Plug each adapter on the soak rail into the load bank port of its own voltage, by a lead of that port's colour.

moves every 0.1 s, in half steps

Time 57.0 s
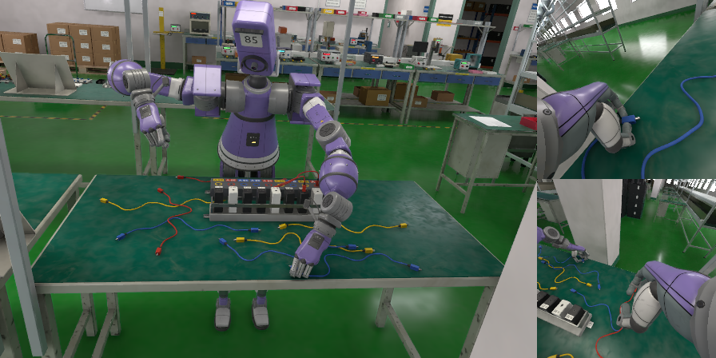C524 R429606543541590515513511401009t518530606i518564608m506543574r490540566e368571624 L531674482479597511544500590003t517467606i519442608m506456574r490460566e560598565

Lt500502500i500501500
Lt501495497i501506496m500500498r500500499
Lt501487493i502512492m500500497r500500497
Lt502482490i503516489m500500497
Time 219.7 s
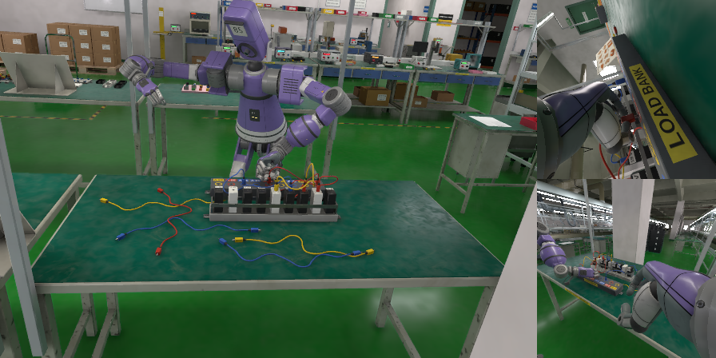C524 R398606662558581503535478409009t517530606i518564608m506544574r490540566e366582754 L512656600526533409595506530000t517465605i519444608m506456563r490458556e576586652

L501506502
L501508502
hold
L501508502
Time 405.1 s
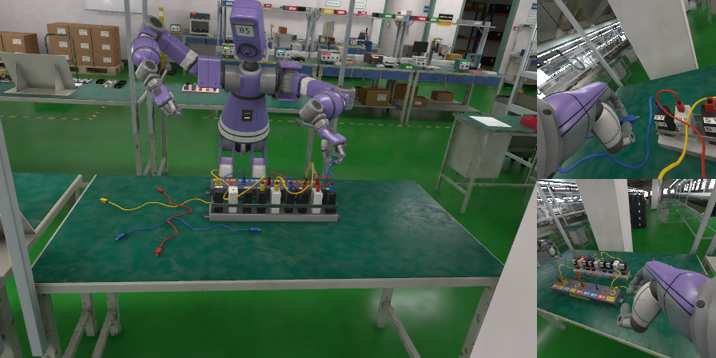C524 R421606633562577512515503401009t517530607i518564608m506544574r490540566e373536716 L568628584516596478433527570002t518466606i519443608m507455563r489456555e586586675

L469486504505532482500
L470486505505530482500e505484504
L471490507504530481500e505484504
L471492507504530481500
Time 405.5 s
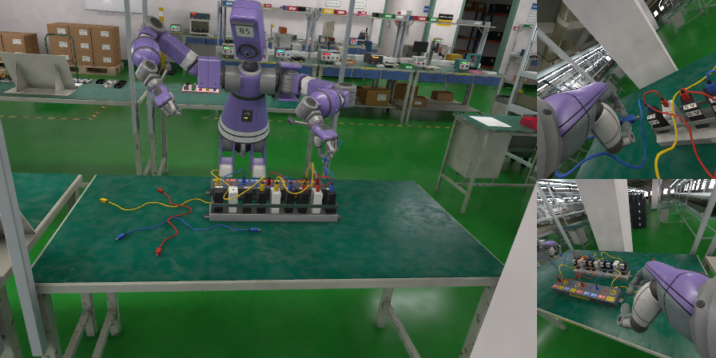C524 R421606633562577512515503401009t517530607i518564608m506544574r490540566e373536716 L562625586525594477456532584002t518466606i519443608m507455563r489456555e587583676

L469494508505530478500
L469496508505530478500
L471498510503528479500
L472500511502528477500
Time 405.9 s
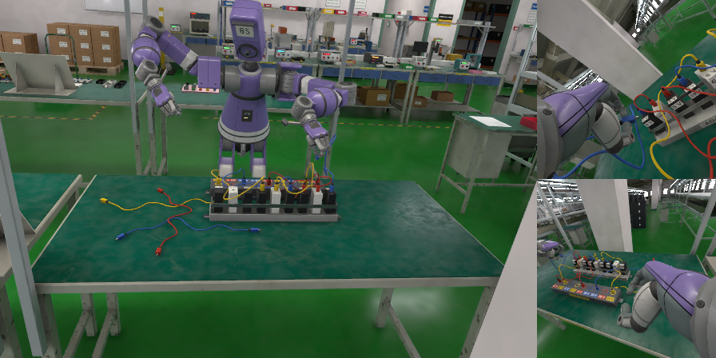C524 R421606633562577512515503401009t517530607i518564608m506544574r490540566e373536716 L555624587535590473481535592002t518466606i519443608m507455563r489456555e588582676

L473502513502526474500
L474504515504526473500
L474508515504524473500e500490500
L474508515504524473500
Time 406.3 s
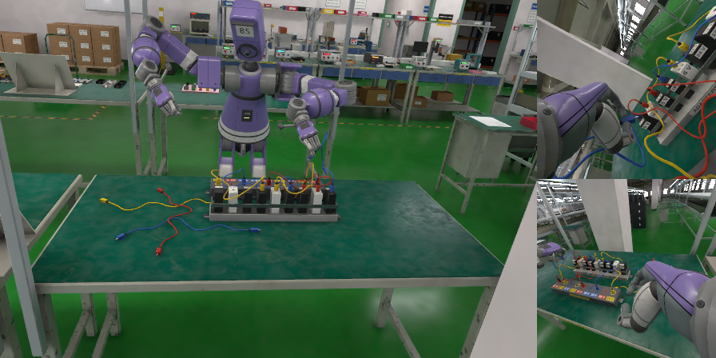C524 R421606633562577512515503401009t517530607i518564608m506544574r490540566e373536716 L550625590547582467507534594002t518466606i519443608m507455563r489456555e588581676

L473510518504524473500
L474514519503522472500
L477518520505520471500
L477520520506520470500
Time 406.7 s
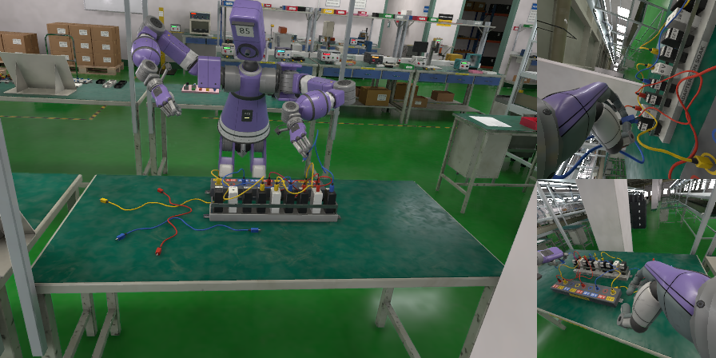C524 R421606633562577512515503401009t517530607i518564608m506544574r490540566e373536716 L545628594558571461530527592002t518466606i519443608m507455563r489456555e587581675

L478524521506520470500e488496489
L478528521506518470500
L479532523506516470500
L482540524508514468500
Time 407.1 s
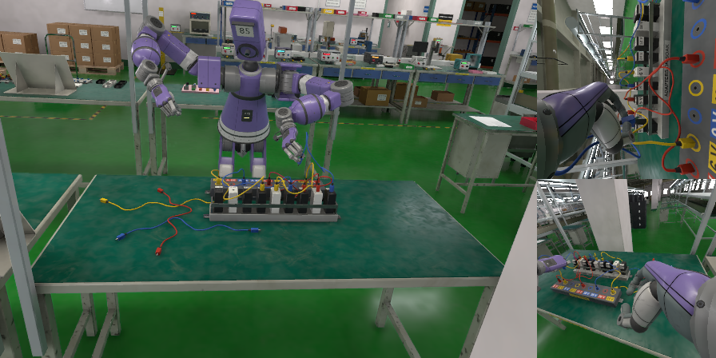C524 R421606633562577512515503401009t517530607i518564608m506544574r490540566e373536716 L541634599568558455547513587002t518466606i519443608m507455563r489456555e584581673

L483550525508514468500
L485558524507512471500e474520479
L490562518505508478500e475522480
L493556512503506486500t501491495i501509494
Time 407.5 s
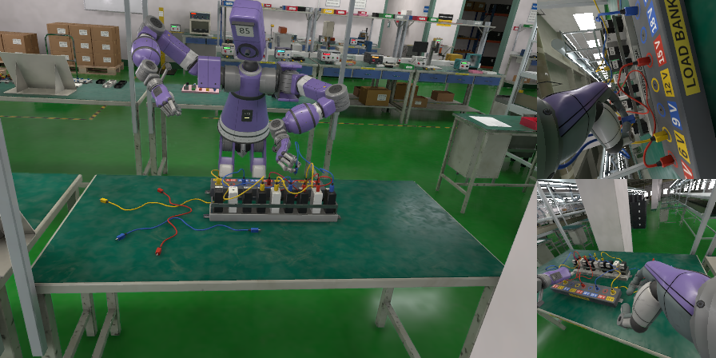C524 R421606633562577512515503401009t517530607i518564608m506544574r490540566e373536716 L538646604574546452555499584002t518466606i519443608m507455563r489456555e579586668

L497542507t501492496i501508495
L499528503501500497500
L500512500
hold
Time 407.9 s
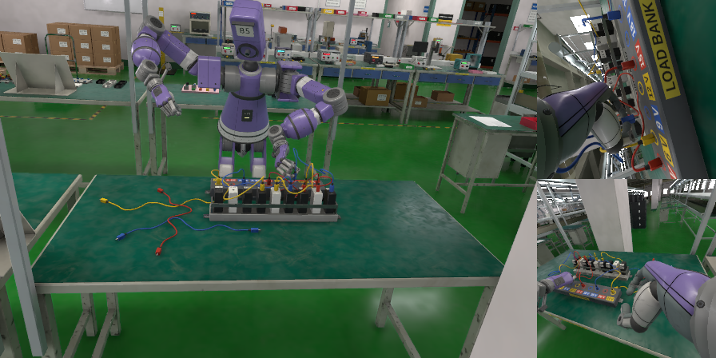C524 R421606633562577512515503401009t517530607i518564608m506544574r490540566e373536716 L538651604575545451555498583002t518466606i518443608m507455563r489456555e577590667

hold
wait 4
L497510499504500499500
L497520499507502500500
L498518501
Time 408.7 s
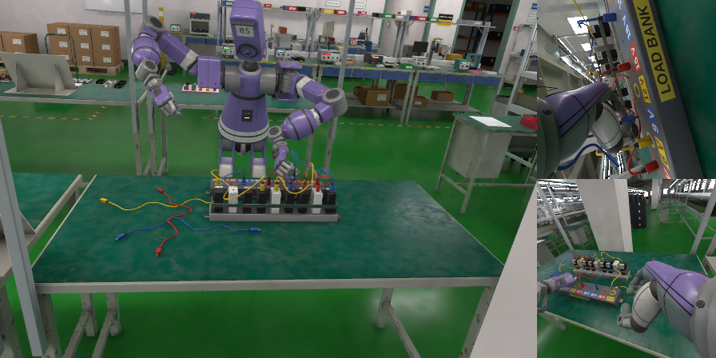C524 R421606633562577512515503401009t517530607i518564608m506544574r490540566e373536716 L538654604575546452556495583002t518466606i518443608m507455563r489456555e577590667

L500512500
L500510500
L500508500
L500506500
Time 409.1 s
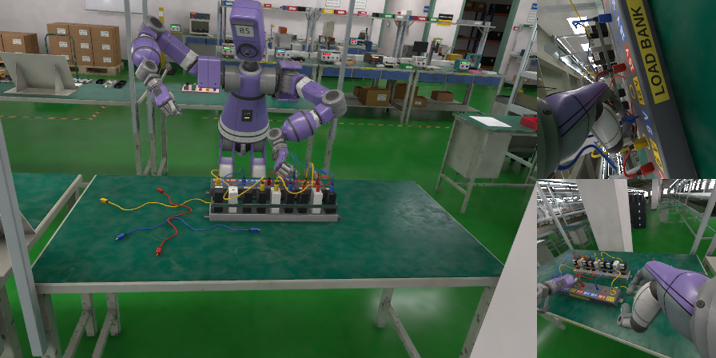C524 R421606633562577512515503401009t517530607i518564608m506544574r490540566e373536716 L538656604575546452556495583002t518466606i518443608m507455563r489456555e576592667

L500504500
L500504500
L500504500
L501506502
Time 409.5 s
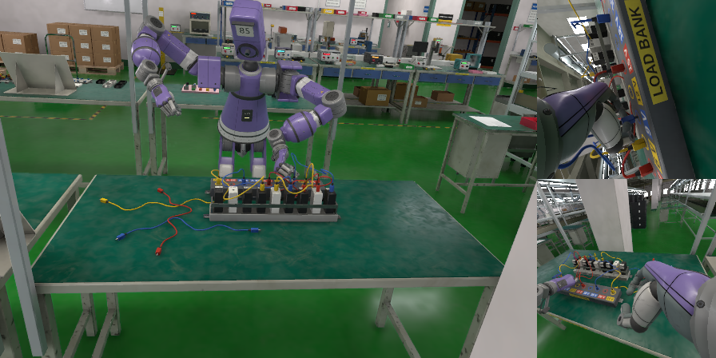C524 R421606633562577512515503401009t517530607i518564608m506544574r490540566e373536716 L538656604575546452556495583002t518466606i518443608m507455563r489456555e576592667

L501506502t501490495i502510494
L501506502t502488494i503512492
L501508502t502486493i503514491
Lt502484492i503515490
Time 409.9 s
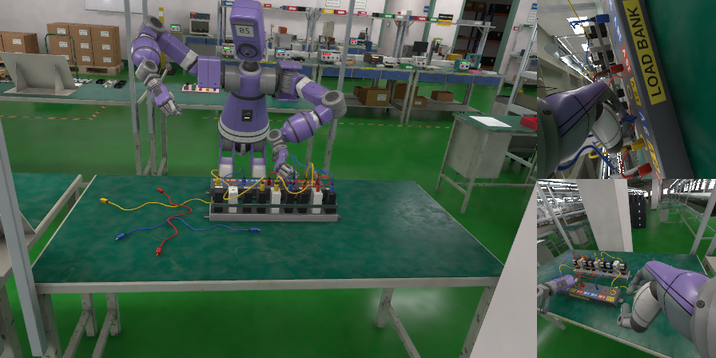C524 R421606633562577512515503401009t517530607i518564608m506544574r490540566e373536716 L538657604575546452556496583002t518466606i518443608m507455563r489456555e576593667

Lt503482490i504517488
hold
hold
hold
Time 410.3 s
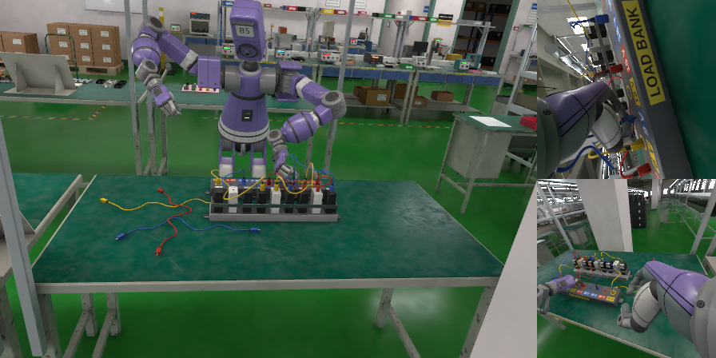C524 R421606633562577512515503401009t517530607i518564608m506544574r490540566e373536716 L538657604575546452556496583002t518466606i518443608m507455563r489456555e576593667

hold
L501504502
L501506502
L501508502e495498496
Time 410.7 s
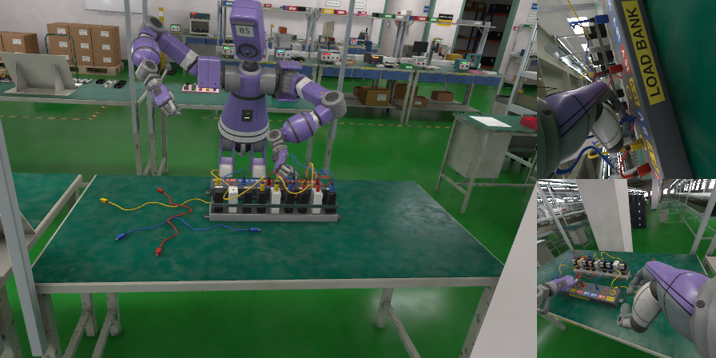C524 R421606633562577512515503401009t517530607i518564608m506544574r490540566e373536716 L538657604575546452556496583002t519466606i518443608m507455563r489456555e576593667

L501510502
L501512502
L502512503
L502512503
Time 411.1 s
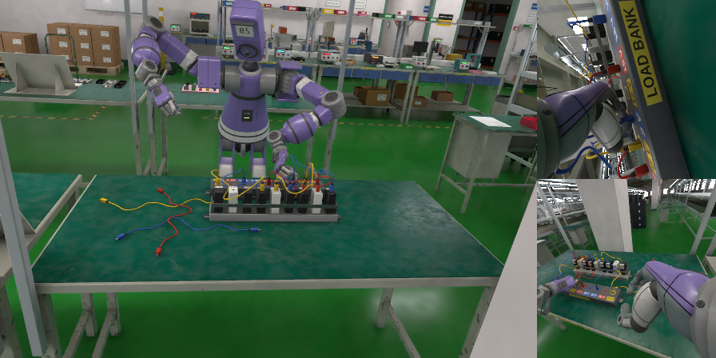C524 R421606633562577512515503401009t517530607i518564608m506544574r490540566e373536716 L538658604574546452556496583002t518466606i518443608m507455563r489456555e576593667

L502512503
L502512503
L501514504
L501516504
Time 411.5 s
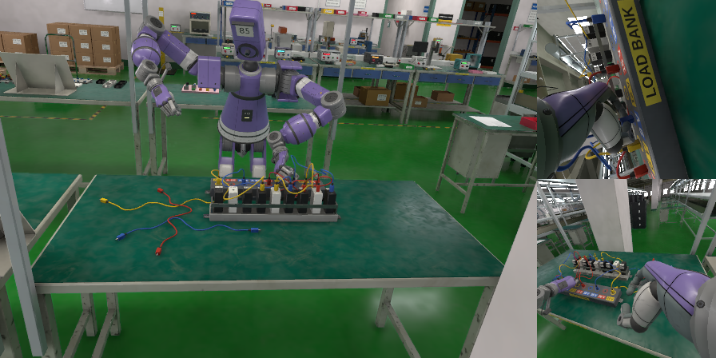C524 R421606633562577512515503401009t517530607i518564608m506544574r490540566e373536716 L538659604575546452556496583002t518465606i518443608m507455563r489456555e576593667

hold
L502516506
L503514508
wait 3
L501510504t502486492i503515490
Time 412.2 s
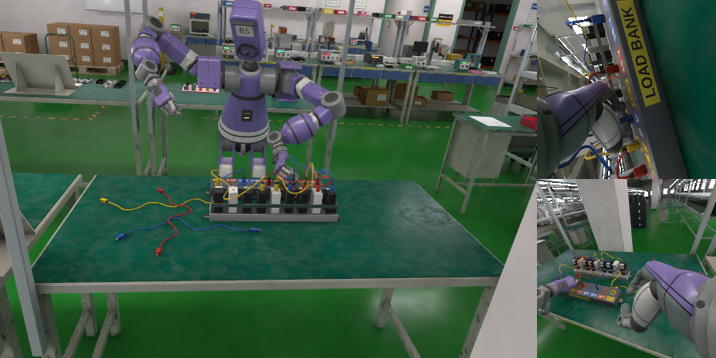C524 R421606633562577512515503401009t517530607i518564608m506544574r490540566e373536716 L538659604574546452556496583002t517465606i518442608m507455563r489456555e576594667

L501504502500500500500t502491495i502511493
L500500500t502493497i502509495
L500496500t502495498i502507496
Lt501496499i501505497
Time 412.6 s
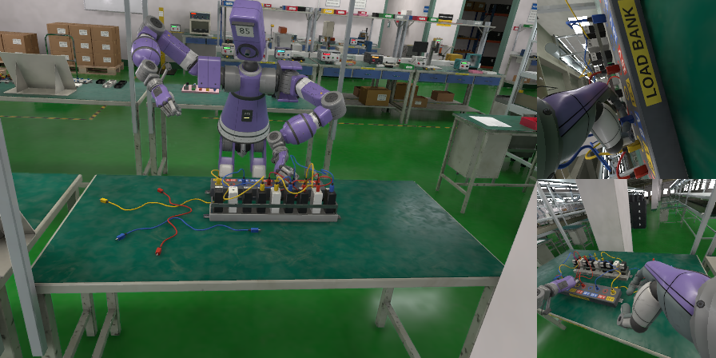C524 R421606633562577512515503401009t517530607i518564608m506544574r490540566e373536716 L538659604574546452556496583002t518466606i519443608m507455563r489456555e576593667

Lt500499499i500503498r500501501
Lm500501502r500501502
Lm500501504r500502503
Lr500501503
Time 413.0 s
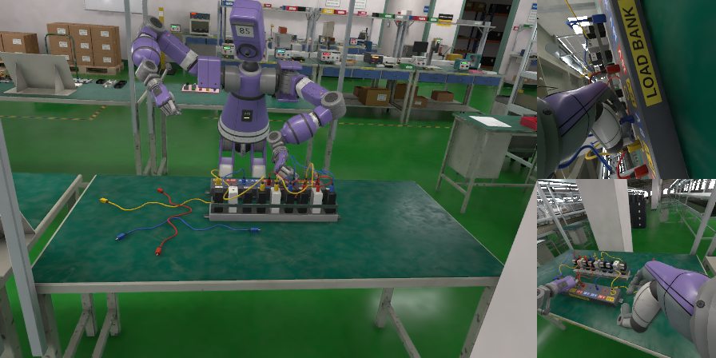C524 R421606633562577512515503401009t517530607i518564608m506544574r490540566e373536716 L538659604575546452556496583002t518466606i518443608m507456566r489458558e576593667

Lt500499500i500502499m500500503
Lr500500502
Lm500500502
Li500502499m500500501
Lt500499500i500501500m500500499
Lt500501500i500499500m500500499r500500499
hold
Lt500502500i500498499
Lt500503500i500497500
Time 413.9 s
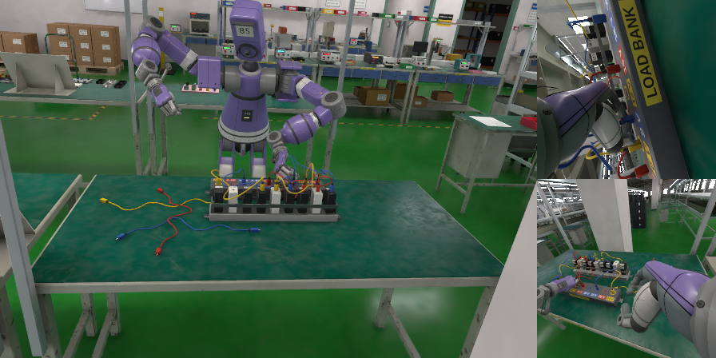C524 R421606633562577512515503401009t517530607i518564608m506544574r490540566e373536716 L538658604575546452556496583004t518468607i518441608m507456567r489458559e576593667

Lt500504500i499496500
Lt500502500i499496500m500500502r500501502
Lm500500505r500501504
Li500499500m500500505r500501505
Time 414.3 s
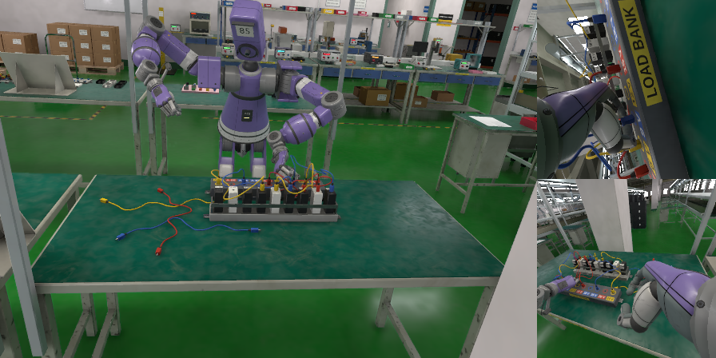C524 R421606633562577512515503401009t517530607i518564608m506544574r490540566e373536716 L538658604574546452556496583010t518471607i518436608m507456569r490459561e576593667

L498500501m500500504r500501504
L492496505
L482492512m500500502r500500502
L470486520
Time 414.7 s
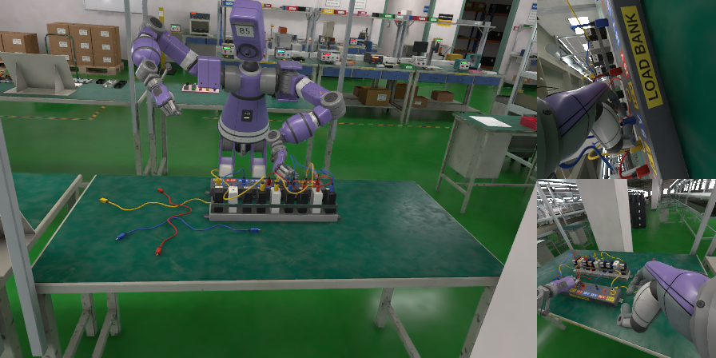C524 R421606633562577512515503401009t517530607i518564608m506544574r490540566e373536716 L536657606574546452556496583010t518471607i518436608m507456573r490460565e575593666

L462484525
L462486525e478496485
L468490521
L478494514
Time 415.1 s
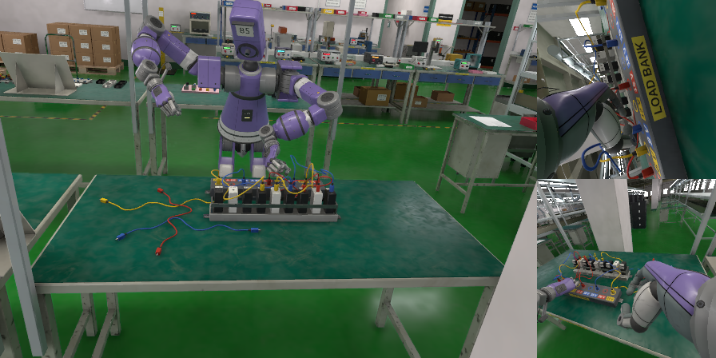C524 R421606633562577512515503401009t517530607i518564608m506544574r490540566e373536716 L528654611574546452556497583010t518471607i518436608m507456574r490460566e571593663

L487498509
L495498503
hold
hold
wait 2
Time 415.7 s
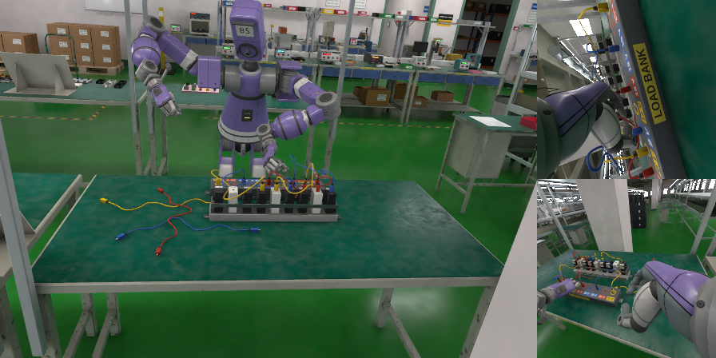C524 R421606633562577512515503401009t517530607i518564608m506544574r490540566e373536716 L526654612574546452556496583010t518471607i518436608m507456574r490460566e570594663

L492486510501500502500t500501500i500499500
L484472520502500503500
L477458520503496512500t499501500
L473450513507490522500e501476497
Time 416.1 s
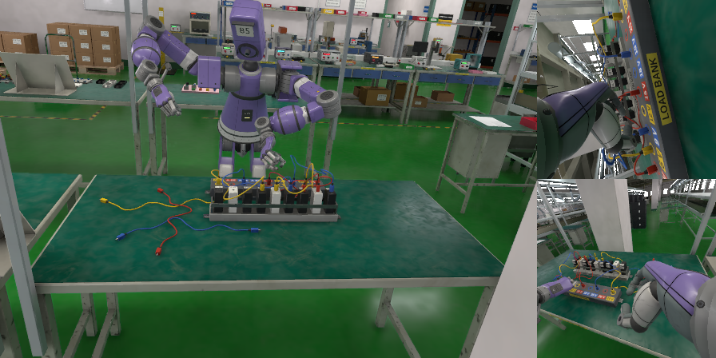C524 R421606633562577512515503401009t517530607i518564608m506544574r490540566e373536716 L522647615572552454554498584011t518472607i518435608m507456574r490460566e570592663

L474452500509486528500
L475460488510484529500
L477468479508480531500
L477476477508480531500
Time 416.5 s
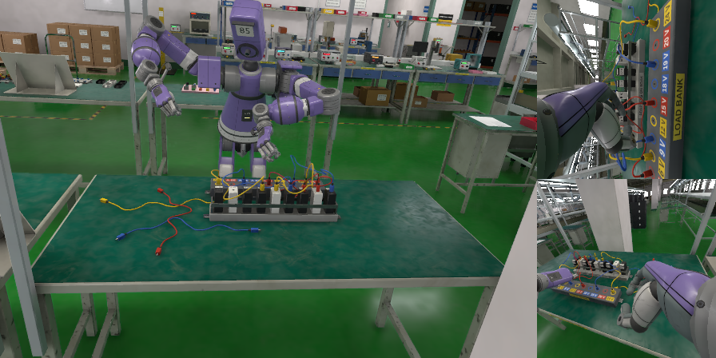C524 R421606633562577512515503401009t517530607i518564608m506544574r490540566e373536716 L516640613563570468542504590011t517472607i518435608m507456574r490460566e569589662

L479482475507478529500
L481484474506478527500
L480488473506476527500e485500491
L482492473506476527500
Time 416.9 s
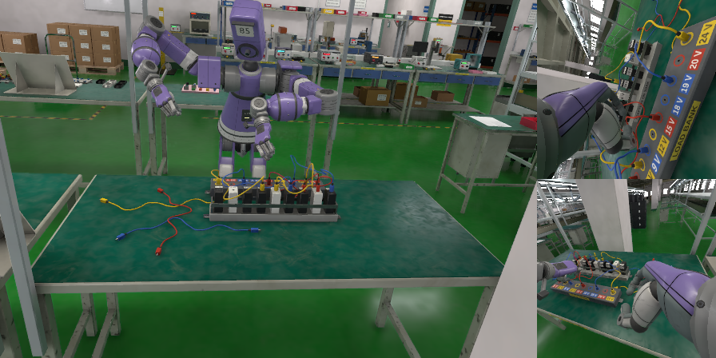C524 R421606633562577512515503401009t517530607i518564608m506544574r490540566e373536716 L512637608551584482525506597011t517472607i518435608m507456574r490460566e566589660

L482494476504476524500
L483496478503476522500
L487498480502478518500
L490500485502482513500
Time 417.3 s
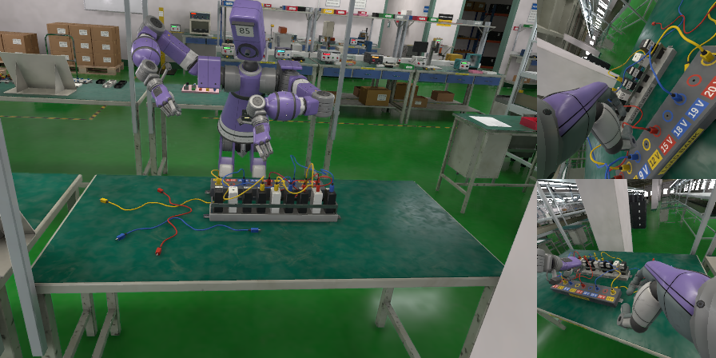C524 R421606633562577512515503401009t517530607i518564608m506544574r490540566e373536716 L508637604540591492507506600011t517472607i518435608m507456574r490460566e562591659

L493500490499488510500
L496500493499494506500
hold
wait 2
B501499500
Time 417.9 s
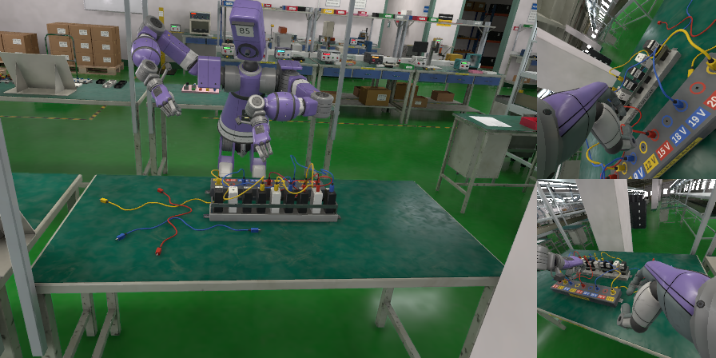C524 R421606633562577512515503401009t517530607i518564608m506544574r490540566e373536716 L507637603537593494502506600011t517472607i518435608m507456574r490460566e560592658

B505495500
B511491500
B517486500
B523481499
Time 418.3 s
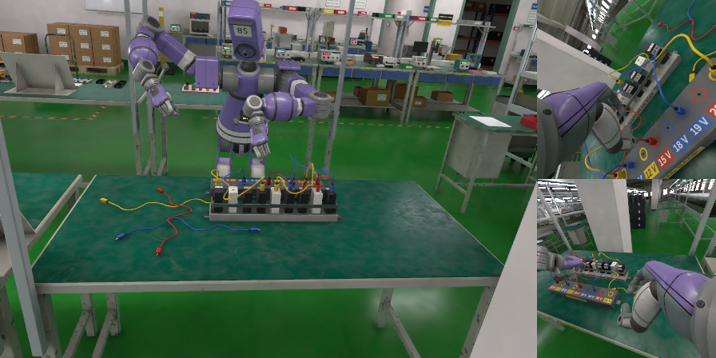C524 R418606629562577512515503401009t517530607i518564608m506544574r490540566e370536711 L504637598537593493502506600011t517472607i518435608m507456574r490460566e557592653

L499502498500498500500 B528477499
B532473500
B535470500
B537468499
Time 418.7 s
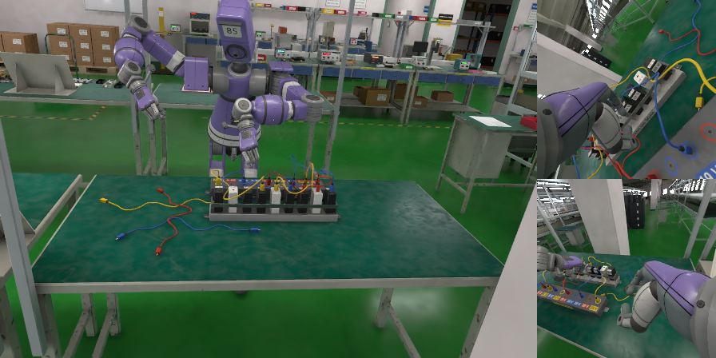C524 R408606613562577512514503401009t517530607i518564608m506544574r490540566e360536696 L494637583537593493501506600011t517472607i518435608m507456574r490460566e547592638

B540466499
B543464499
B544464500
B544463500
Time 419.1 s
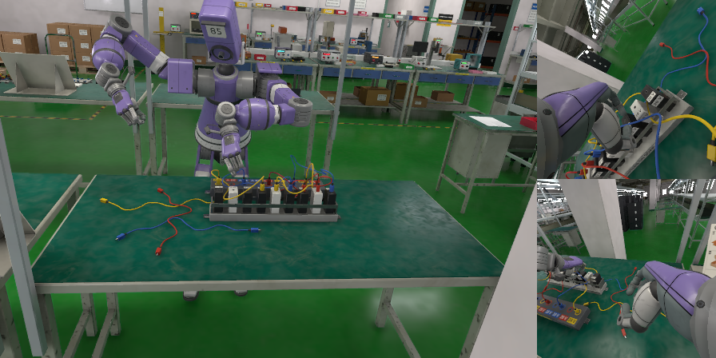C524 R394606593562577512514503401009t517530607i518564608m506544574r490540566e346536676 L480637563537593493502506600011t517472607i518435608m507456574r490460566e533592618

B542464499
L501498502 B540466499
B539468499
B536470500
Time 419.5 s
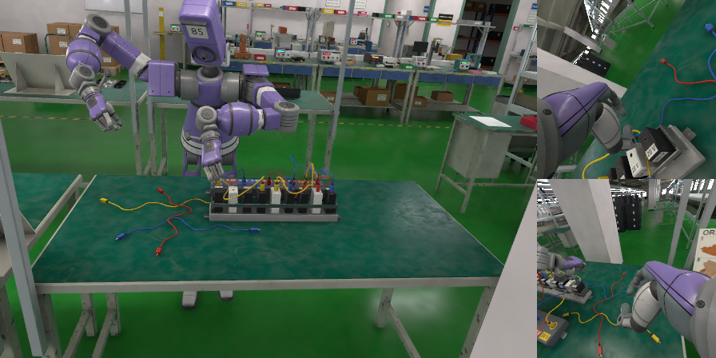C524 R380606573562577512514503401009t517530607i518564608m506544574r490540566e333536657 L466637543537593493502506600011t517472607i518435608m507456574r490460566e520592598

B532473500
B528476500
B524480499
B518485499
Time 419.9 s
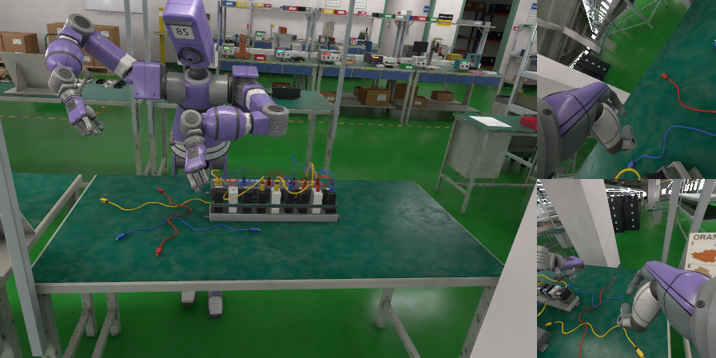C524 R370606559563577512514504401009t517530607i518564608m506544574r490540566e324536643 L456637528537593493502506600011t517472607i518435608m507456574r490460566e510592584

B513489500
B507494500
hold
hold
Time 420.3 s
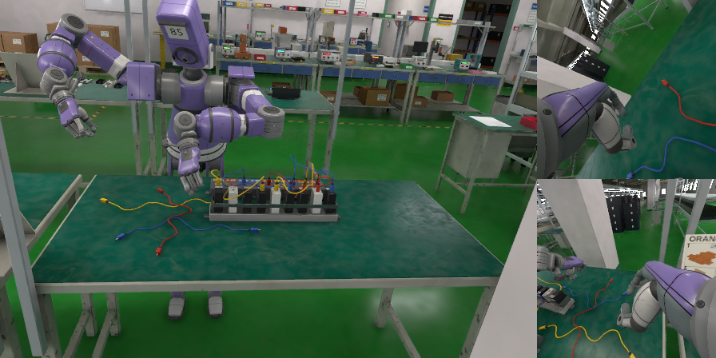C524 R368606555563577512514504401009t517530607i518564608m506544574r490540566e321536639 L454637524537593493502506600011t517472607i518435608m507456574r490460566e508592580

hold
hold
hold
L497500495501494504500
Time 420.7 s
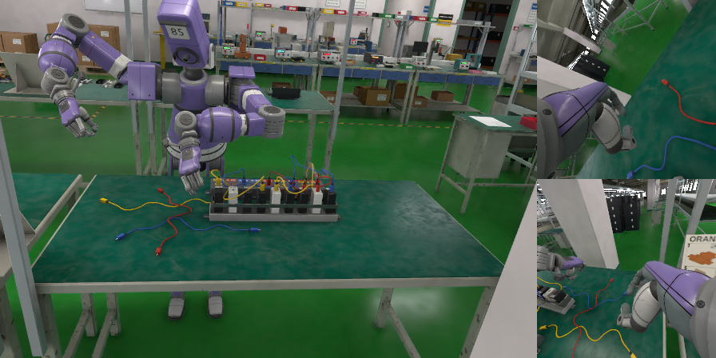C524 R368606556562577511514503401009t517530607i518564608m506544574r490540566e321536639 L454637525537593493502506600011t517472607i518435608m507456574r490460566e508592580

L495500492500488507500
L491502487500484512500
L487504480498478516500
L486506478498472518500
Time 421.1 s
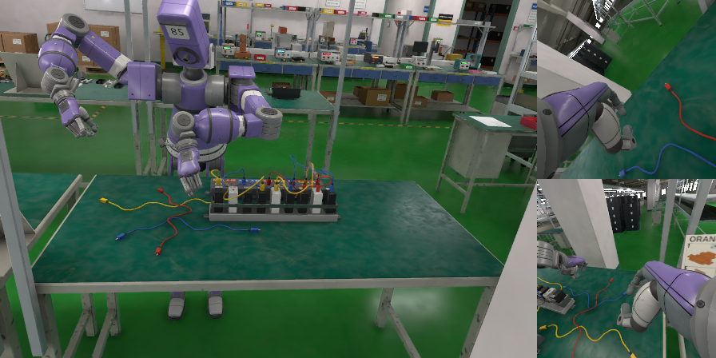C524 R368606556562577511514503401009t517530607i518564608m506544574r490540566e321536639 L452637522529596497489506599011t517472607i518435608m507456574r490460566e504594579

L483506478496470519500
L484508479495470518500
L484508479495468518500
L484510479493468519500
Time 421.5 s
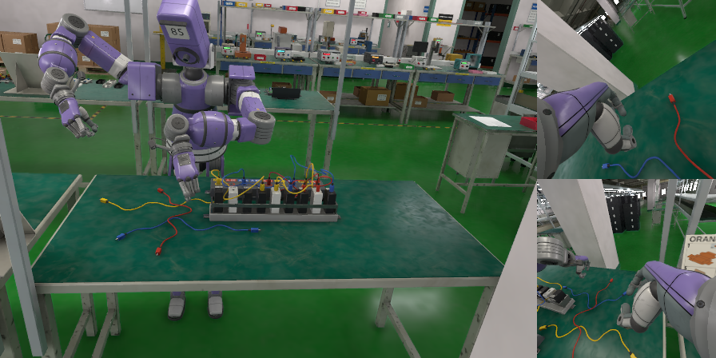C524 R368606556562577511514503401009t517530607i518564608m506544574r490540566e321536639 L448639517516599500465506594011t517472607i518435608m507456574r490460566e498597577

L484512479490468518500e473510496
L485514481489470517500
L485514481489470517500
L483518482489470517500
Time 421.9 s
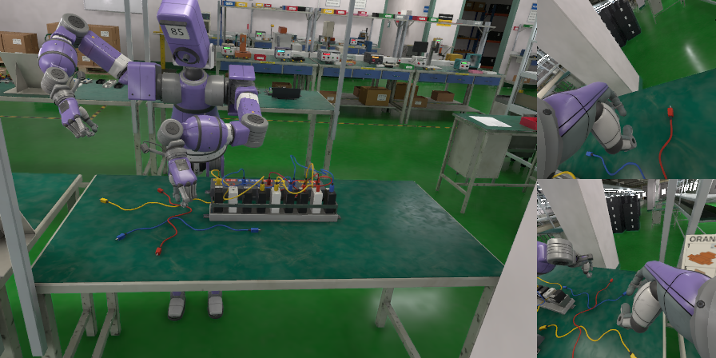C524 R368606556562577511514503401009t517530607i518564608m506544574r490540566e321536639 L444642513503600495443505582011t517472607i518435608m507456574r490460566e492600577

L483518482487470516500
L485520484485468514500
L485520484485470514500
L483522485484472515500
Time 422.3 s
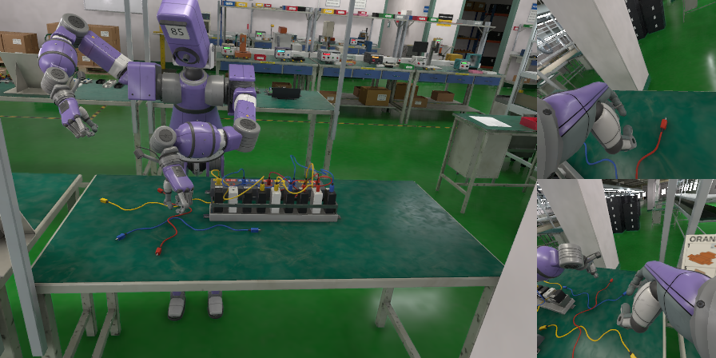C524 R368606556562577511514503401009t517530607i518564608m506544574r490540566e321536639 L440646508493599484425505565011t517472607i518435608m507456574r490460566e485605577

L484526487482472517500
L484530487481472515500
L483534485481472515500e472518504
L483538485481474515500e472512504
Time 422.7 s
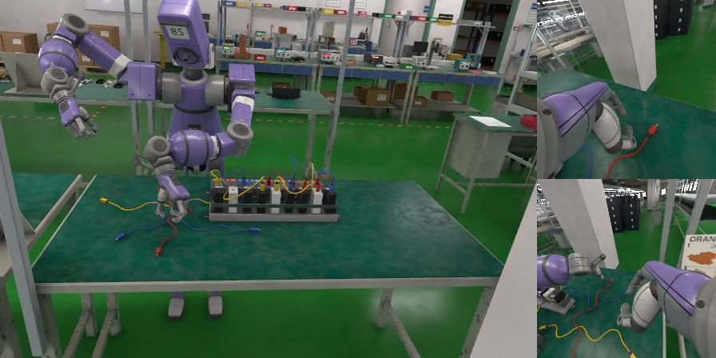C524 R368606556562577511514503401009t517530607i518564608m506544574r490540566e321536639 L436653505487594469412503547011t517472607i518435608m507456574r490460566e479610578

L483542485480476513500e472508504
L487544487483482511500e473506503
L490546488488488508500e473506503
L493534490493492504500e479506504
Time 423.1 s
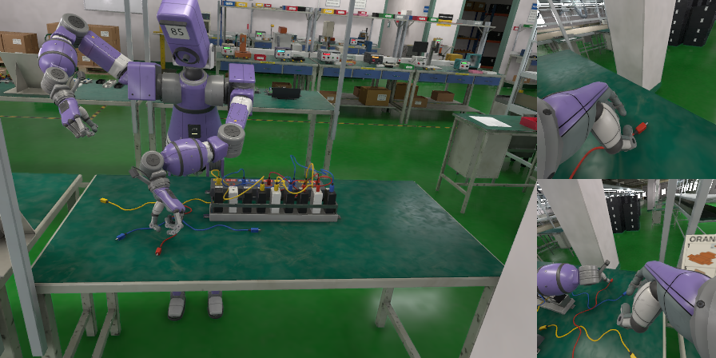C524 R368606556562577511514503401009t517530607i518564608m506544574r490540566e321536639 L433662501484588456406500534011t517472607i518435608m507456574r490460566e473611579

L497524495e486506504
L497512499
L500504500
hold
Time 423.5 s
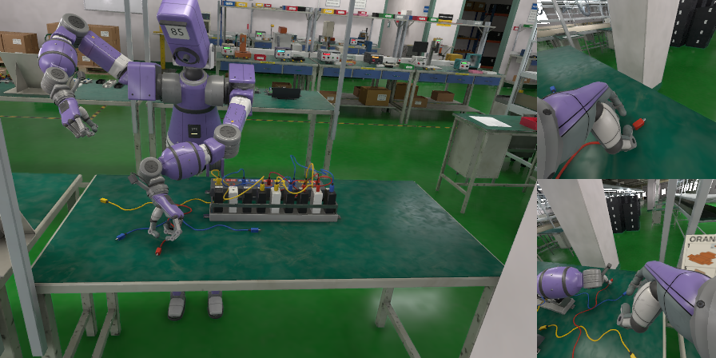C524 R368606556562577511514503401009t517530607i518564608m506544574r490540566e321536639 L432665500484588454405500532011t517472607i518435608m507456574r490460566e471612580

hold
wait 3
L497510485
L493522471
L490532473498500501500
